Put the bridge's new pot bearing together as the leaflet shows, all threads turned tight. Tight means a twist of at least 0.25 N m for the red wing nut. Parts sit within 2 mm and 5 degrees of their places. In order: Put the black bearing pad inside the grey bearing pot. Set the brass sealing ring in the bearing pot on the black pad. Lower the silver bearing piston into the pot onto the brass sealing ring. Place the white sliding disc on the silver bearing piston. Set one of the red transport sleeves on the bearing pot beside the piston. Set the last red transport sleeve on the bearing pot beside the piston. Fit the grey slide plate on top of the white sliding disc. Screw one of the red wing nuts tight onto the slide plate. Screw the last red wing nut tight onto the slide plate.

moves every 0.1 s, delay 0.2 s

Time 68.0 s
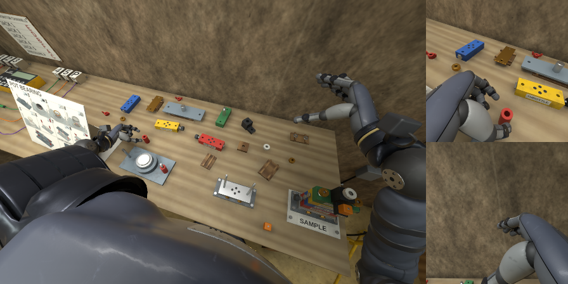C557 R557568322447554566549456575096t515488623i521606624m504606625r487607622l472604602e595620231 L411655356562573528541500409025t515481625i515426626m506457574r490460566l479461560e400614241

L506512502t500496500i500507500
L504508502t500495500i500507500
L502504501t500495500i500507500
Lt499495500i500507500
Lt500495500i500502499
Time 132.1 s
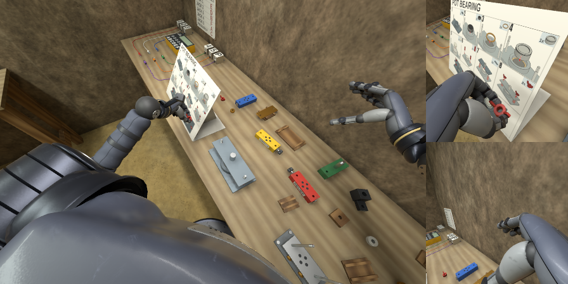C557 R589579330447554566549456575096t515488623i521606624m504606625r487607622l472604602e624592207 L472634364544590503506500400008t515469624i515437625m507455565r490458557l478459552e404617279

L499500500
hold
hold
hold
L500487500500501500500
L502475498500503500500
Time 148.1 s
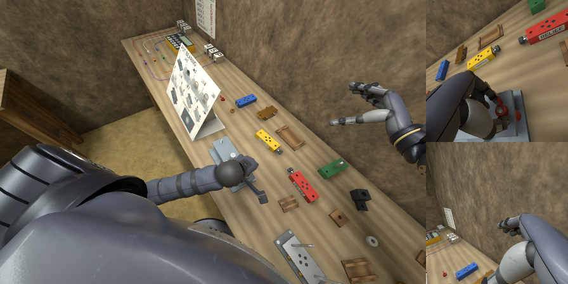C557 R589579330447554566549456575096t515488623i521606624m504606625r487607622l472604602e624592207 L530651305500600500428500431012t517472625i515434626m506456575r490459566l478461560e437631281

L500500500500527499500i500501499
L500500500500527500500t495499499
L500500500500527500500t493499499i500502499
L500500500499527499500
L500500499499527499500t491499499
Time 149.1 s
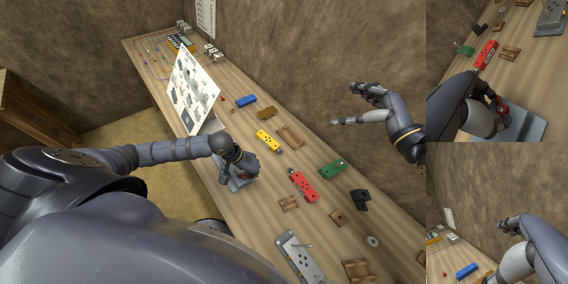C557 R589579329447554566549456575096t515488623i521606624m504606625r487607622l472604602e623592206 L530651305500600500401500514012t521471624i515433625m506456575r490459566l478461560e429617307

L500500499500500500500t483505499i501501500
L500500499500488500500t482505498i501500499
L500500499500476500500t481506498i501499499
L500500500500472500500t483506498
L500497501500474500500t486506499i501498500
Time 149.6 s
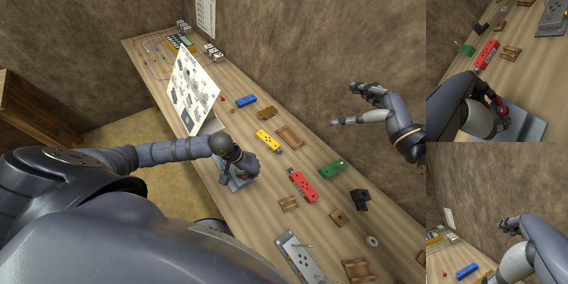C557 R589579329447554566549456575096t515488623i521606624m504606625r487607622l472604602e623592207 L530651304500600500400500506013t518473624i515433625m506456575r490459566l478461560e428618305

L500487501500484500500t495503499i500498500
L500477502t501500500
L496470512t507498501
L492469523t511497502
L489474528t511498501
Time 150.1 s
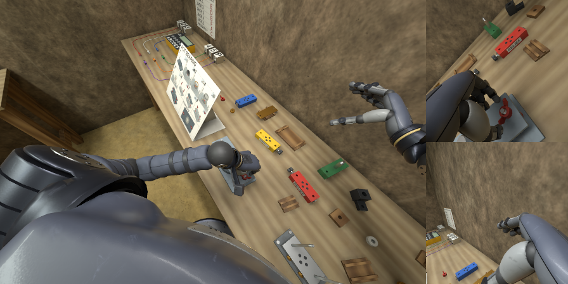C557 R589579330447554566549456575096t515488623i521606624m504606625r487607622l472604602e623592207 L530646305501600500404500471022t502480623i516430625m506456575r490459566l478461560e431623297

L489481528
L492490523t503499500
L495496516
L497498507
L499499502
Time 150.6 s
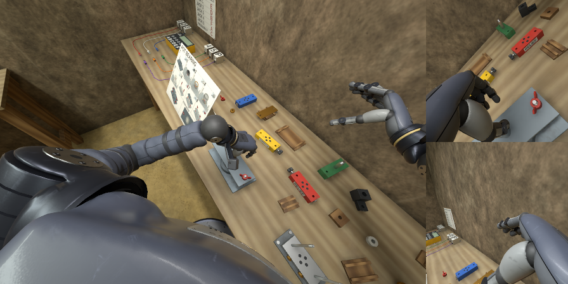C557 R589579329447554566549456575096t515488623i521606624m504606625r487607622l472604602e624592207 L525634318500600500404500471019t515477624i515430625m506456575r490459566l478461560e429617306

hold
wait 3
L500501500
hold
hold
hold
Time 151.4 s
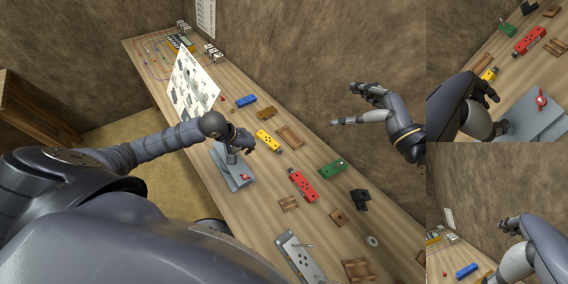C557 R589579330447554566549456575096t515488623i521606624m504606625r487607622l472604602e623592207 L525634320500600500404500471019t515477624i515430625m506456575r490459566l478461560e428616307

B500500503
B501500510
B503500520
R499500501 B504500532
L499501501 B505500542
R498500502 B507500552
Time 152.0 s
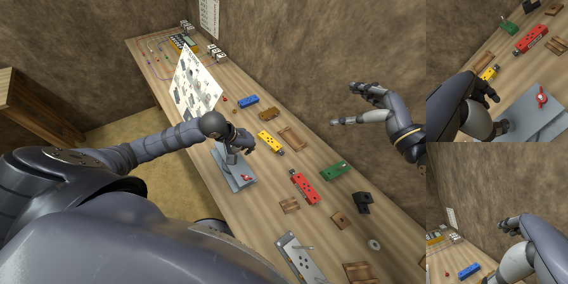C557 R589579330447553566549456575096t515488623i521606624m504606625r487607622l472604602e623592207 L525634320500600500404500471019t515477624i515430625m506456575r490459566l478461560e428616308

B508500559
B509501567
L499500501 B509501572
B510501577
R499500501 B510501579
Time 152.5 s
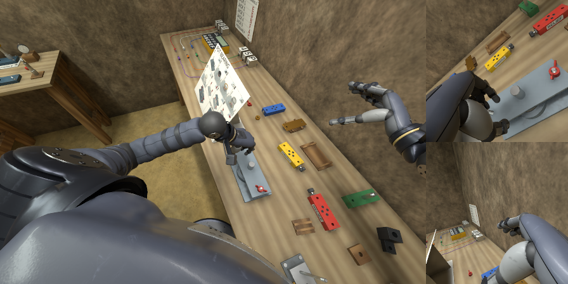C557 R588579330447553566549456575096t515488623i521606624m504606625r487607622l472604602e623593207 L525634320500600500404500471019t515477624i515430625m506456575r490459566l478461560e428616307

B511501581
R499500500 B511501581
B510501580
B510501577
B509501572
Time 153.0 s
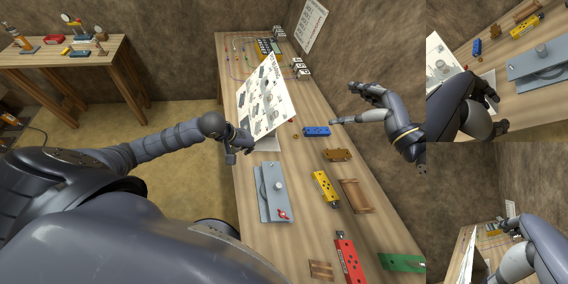C557 R588579330447554566549456575096t515488623i521606624m504606625r487607622l472604602e623593207 L524634320500600500404500471019t515477624i515430625m506456575r490459566l478461560e427616307

B509501566
B508501559
R501500499 B507501551
B505500541
B504500532
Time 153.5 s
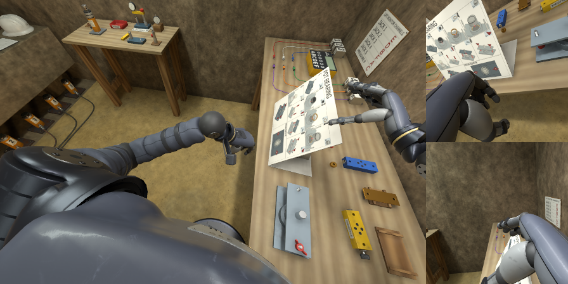C557 R588579330447554566549456575096t515488623i521606624m504606625r487607622l472604602e623593207 L525634320500600500404500471019t515477624i515430625m506456575r490459566l478461560e428616307

R501499498 L501499498 B502500521
R501499498 B501500511
hold
hold
hold
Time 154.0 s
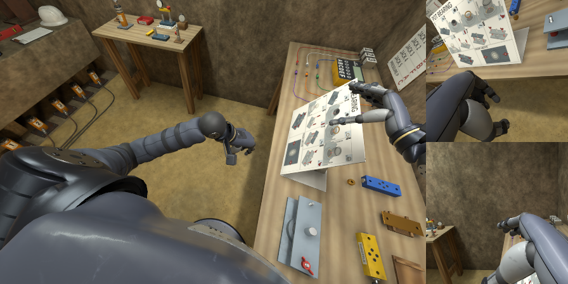C557 R589579330447554566549456575096t515488623i521606624m504606625r487607622l472604602e624592207 L525634319500600499404500471019t515477624i515430625m506456575r490459566l478461560e428616307

R500500500
hold
L500500500
hold
hold
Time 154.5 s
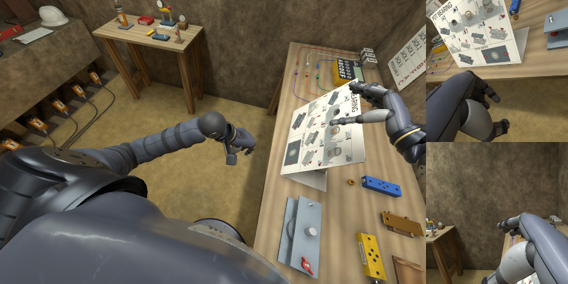C557 R589579330447554566549456575096t515488623i521606624m504606625r487607622l472604602e623592207 L525634320500600500404500471019t515477624i515430625m506456575r490459566l478461560e428616307

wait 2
Ri499500500m500490500r500497501
Ri497500500m500466493r500476499l501488505
Ri495500500m501445471r501442481l504457504
Ri495500500m502451457r502440455l507437480
Rm502474462r503463450l506451456
Rr501489468l502478458
Rm500498493r501499489l500498477
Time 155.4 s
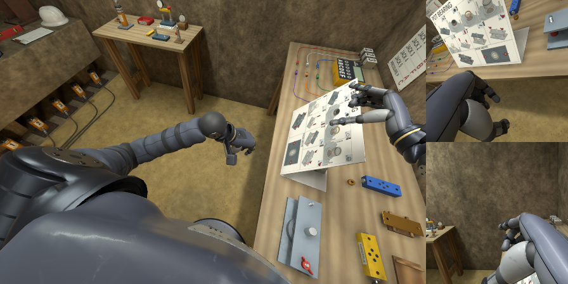C557 R589579330447554566549456575075t515488623i516605624m505551598r488550602l476560605e623592207 L525634320500600500404500471019t515477624i515430625m506456575r490459566l478461560e428616307

Rm500499495l500501494
Rm500500496r500501495l501501496
hold
hold
hold
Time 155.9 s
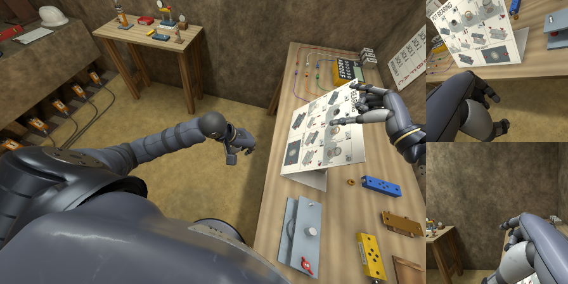C557 R589579330447554566549456575072t515488623i515605624m506543575r490540569l479539562e623592207 L525634320500600500404500471019t515477624i515430625m506456575r490459566l478461560e428616307

hold
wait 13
R506490493t500502500i500496501
R513481486t500510502i500484502
R525479483497502499500t500513501i500483501
R536486485493505498500t500515500i500487500
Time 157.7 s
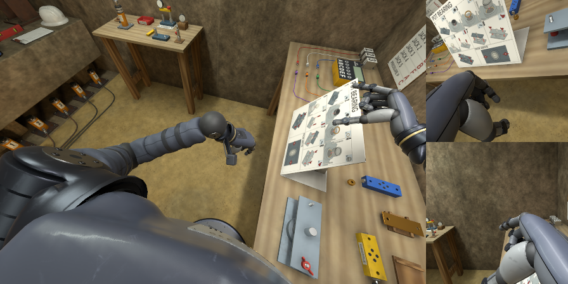C557 R590577328447554566549457575069t515489623i515603624m506544575r490540566l479539560e624591205 L525634319500600500404500471019t515477624i515430625m506456575r490459566l478461560e428616307

R544499494490507498500t500511500i500489500
R548512503490507498500t500512500i500488500
R549520507490506498500t500504500i500498500
R549522507490507498500t500513499i501491499m500500498r500500499l500500499
R545526506490507498500t500502500i500497500m500500499r500500501l500501500
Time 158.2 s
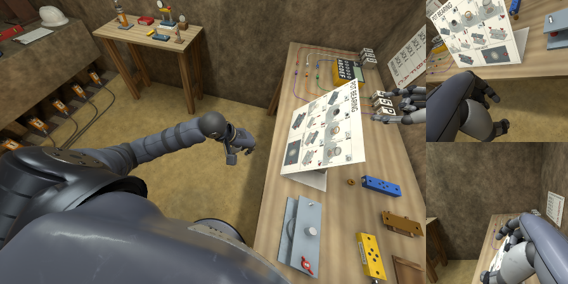C557 R612576324455564562555465576037t515509624i515579625m506544575r490540566l479539560e629577199 L525634320500600500404500471019t515477624i515430625m506456575r490459566l478461560e428616307

R540532505490507497500t500504500r500500501l500500501
R536538504490507497500t500504500i500496500r500501500l500500501
R533541505489507497500t501518498i502483497m500500498r500500497l500500498
R531542505490507498500t500503500i500497500m500500501r500500499l500500499
R530543505490507497500t499497501i499506501r500500501
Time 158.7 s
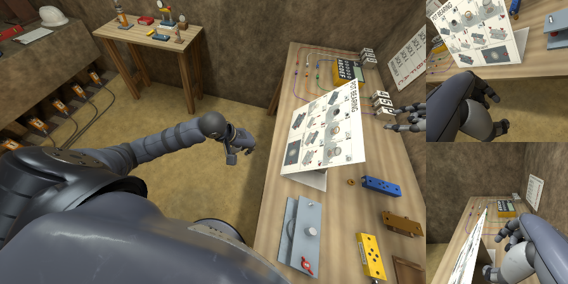C557 R636595327466578553564478574021t516521624i516570625m506544573r490541566l478539559e629579205 L525634320500600500404500471019t515477624i515430625m506456575r490459566l478461560e428616307

R529544504490508497500t499492501
R529544504490508497500r500500501
R528545504490507498500l501500501
R527545504490507498500
R521547504490507497500
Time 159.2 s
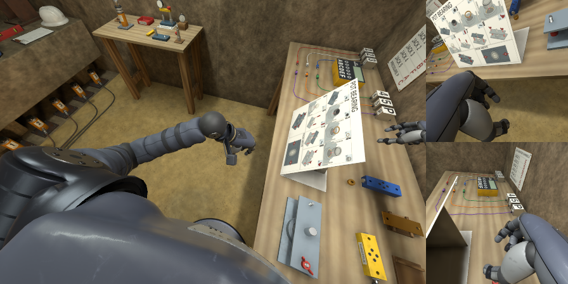C557 R651617329475587543572488568027t515518624i515575626m506544574r490540566l478539559e627585212 L525634320500600500404500471019t515477624i515430625m506456575r490459566l478461560e428616307

R515550503490507497500e492511523
R508552503490507497500e490512522
R503552502490507497500
R500547501491506497500
R499539501492505498500
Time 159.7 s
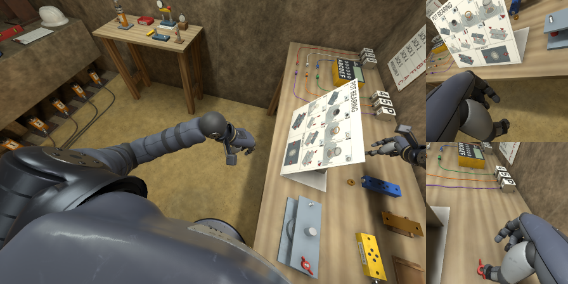C557 R659644330482594528579497561027t515518624i515576626m506544574r490540566l479539560e623591224 L525634320500600500404500471019t515477624i515430625m506456575r490459566l478461560e428616307

R499529500495504499500
R499519500498502499500
R500509499
R500503500
hold
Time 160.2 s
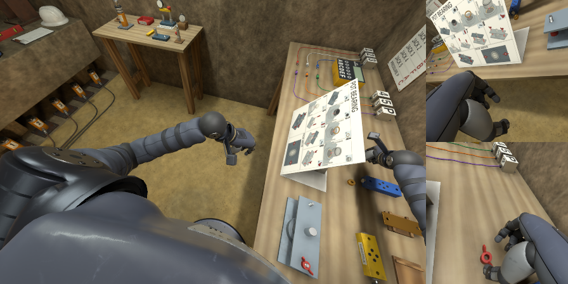C557 R659660330486597520583500555027t515518624i515576626m506544574r490540566l479539560e618597233 L525634319500600500404500471019t515477624i515430625m506456575r490459566l478461560e428616307

hold
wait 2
R499505500t500506500i500494500
R498511500500499500500
R498515500i500494500
R499514501t500505500i500494500
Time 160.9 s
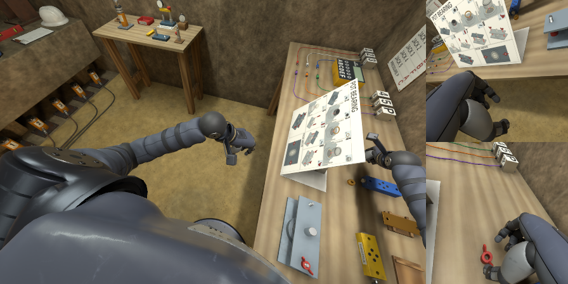C557 R660661330487597520583500555025t515519624i515575626m506544574r490540566l479539560e617597233 L525634320500600500404500471019t515477624i515430625m506456575r490459566l478461560e428616307

R499511501t500504500i500494500
R499507501t500504500i500494500
R500503500t500505500i500493500
R500501500t500505500i500493500
Rt500505500
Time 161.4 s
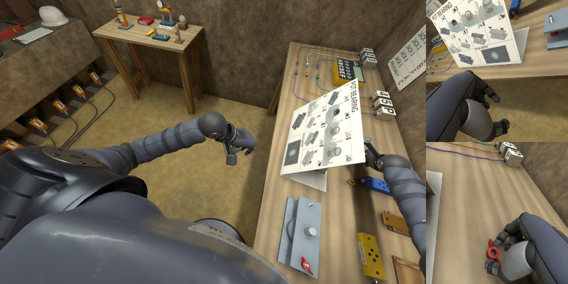C557 R659668331486597520583500556013t515527625i515565626m506544574r490540566l479539560e615599235 L525634320500600500404500471019t515477624i515430625m506456575r490459566l478461560e428616307

Rt500505499i501493498m500500499r500500499l500500499
Rt501510497i502488496m500500497r500500497l500500498
Rt502515495i503484494l500500497
Ri502486494m500500497r500500497
Rt501517495i502485495m500500497r500500497l501501497
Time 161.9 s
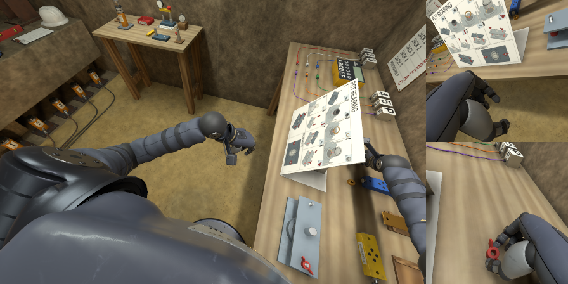C557 R659668331487597520583500556009t515528625i515561626m506544573r490540565l479539559e615599236 L525634320500600500404500471019t515477624i515430625m506456575r490459566l478461560e428616307

R501498500m500500497r500500497
R505488498500499500500m500500497r500500497l501501498
R509477492500498500500i503484495m500500497r500500497l500500498
R508474476500494500500
R504478459500490500500t500512497i502488496m500500497r500501497l500500498e521485450
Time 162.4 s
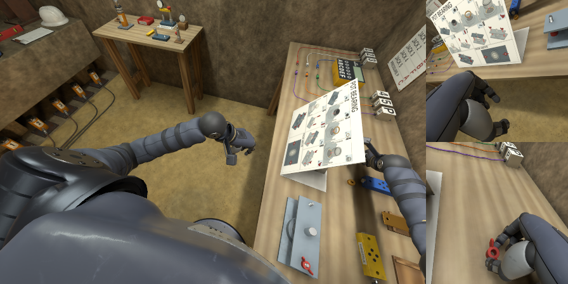C557 R659666330486597520582500557008t516529624i515560626m506544569r490540561l479540555e615599235 L525634319500600500404500471019t515477624i515430625m506456575r490459566l478461560e428616307

R500484448500488500500t500510498i501490497m500500497l500501498e520481442
R497488445500488501500t500512497i501489496m500500497e516478442
R496491445500488501500t501514496i502487495m500501498r499501499l500501499e512474445
R496491446500488501500t501516495i503486495
R496491446500488501500t501517495i503485495r500501499
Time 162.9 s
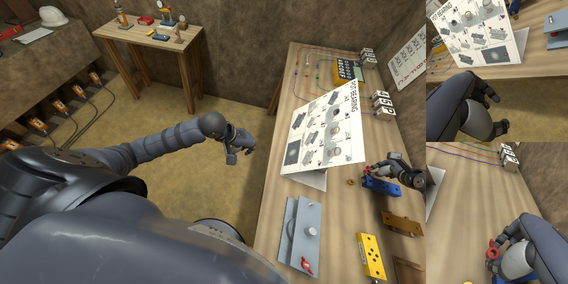C557 R661656310484597517572500569008t515529625i515560626m507544564r490541557l479541552e625590211 L525634320500600500404500471019t515477624i515430625m506456575r490459566l478461560e428616307

R496490445500488501500m500500499r500502499
R494490445500488500500
R490490447501488500500
R480488454500488501500
R469487463500488501500
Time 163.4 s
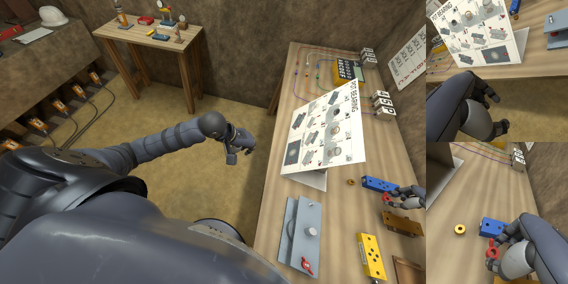C557 R659651281480597513556500583008t516530624i517560626m507545563r490543556l478542551e628571187 L525634320500600500404500471019t515477624i515430625m506456575r490459566l478461560e428616307

R457487479500488501500
R450489494500488500500
R447490507500488500500
R447491513500488501500
R448491516500489501500
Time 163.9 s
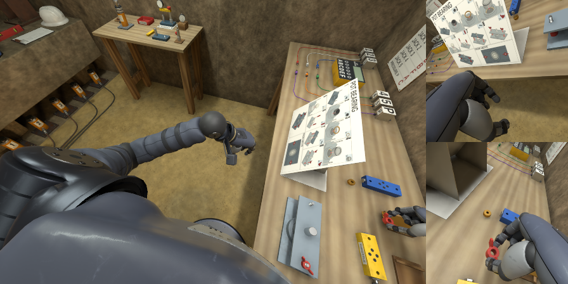C557 R641645265478597509536499593008t516530624i517560626m507545562r490543556l478542551e627549179 L525634320500600500404500471019t515477624i515430625m506456575r490459566l478461560e428616307

R447491517500489501500t501513496i501486495
R447491517500488500500t501512497i501487496
R447491516500488500500t501514496i501486495
R448491516500488500500t500509498i501490497
R449494515500489501500t500508498i501492497m500500501
